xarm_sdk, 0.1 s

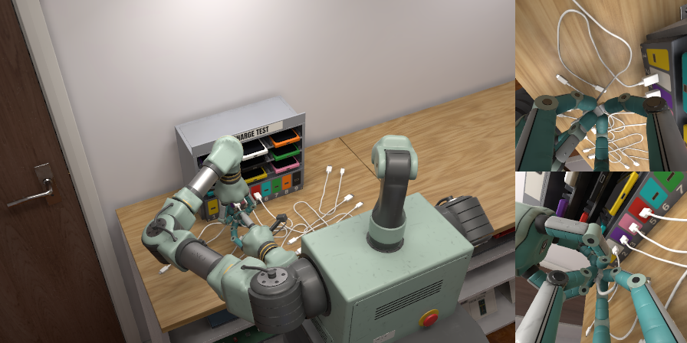R 508 115 98, 98 13 -13, -13 -3 -99, 2, tips 0 -13 145, 5 5 144, -5 5 144. L 530 117 96, -1 0 -100, 99 14 -1, 16, tips 0 14 131, 16 -6 132, -15 -7 132. Base. Camera -544 495 1253, 69 -30 -66, -42 -91 -3
right.set_servo_cartesian([508.5, 114.5, 97.6, -97.6, -0.7, -82.2])
right.set_gripper_position(13)
right.move_thumb(0.0, -13.4, 144.8)
right.move_index(4.7, 5.0, 143.9)
right.move_middle(-4.9, 4.9, 143.8)
left.set_servo_cartesian([529.8, 117.3, 95.6, -179.5, 0.1, 98.0])
left.set_gripper_position(94)
left.move_thumb(0.0, 14.2, 130.9)
left.move_index(15.6, -6.5, 132.1)
left.move_middle(-14.8, -7.0, 132.4)
base.move(0.0, 0.0, 0.0)

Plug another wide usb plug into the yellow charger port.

right.set_servo_cartesian([507.9, 114.3, 97.6, -97.6, -0.7, -82.2])
right.set_gripper_position(260)
right.move_thumb(0.0, 20.0, 119.9)
right.move_index(-30.3, -18.0, 103.9)
right.move_middle(30.0, -17.2, 103.8)
left.set_servo_cartesian([534.3, 125.6, 108.0, -179.6, 0.0, 98.1])
left.set_gripper_position(108)
left.move_thumb(0.0, 16.2, 130.9)
left.move_index(17.6, -7.5, 132.1)
left.move_middle(-15.8, -8.0, 132.4)
base.move(0.1, 0.0, 0.0)
